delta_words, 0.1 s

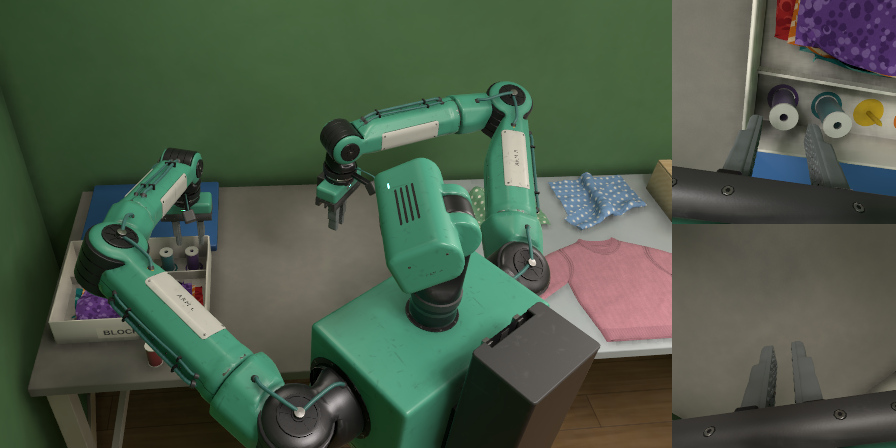R 47 933 1084, 0 100 0, -51 0 -86, 15. L -287 1036 1121, -1 100 0, -99 -1 -10, 39. Base. Camera 1136, 3 66 75, 100 -5 0

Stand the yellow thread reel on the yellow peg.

R right 0 L right 1 up 20 near 17 tipaway 0 B500500500
